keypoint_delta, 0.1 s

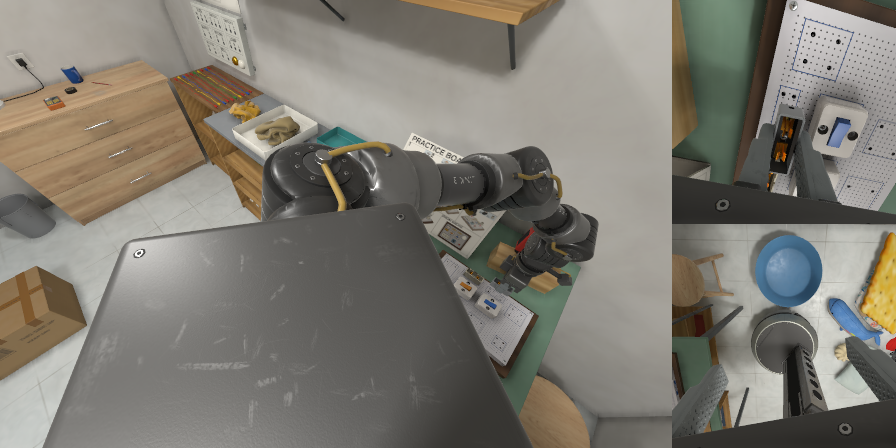R 325 278 -423, 0 100 0, -50 0 -87, 110. L 504 726 328, -1 100 0, -70 -1 -72, 20. Base. Head 80 52. Camera 822, 0 79 61, 100 0 0

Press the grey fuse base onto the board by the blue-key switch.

R500500501 L505522496516501514488500485 B500500500
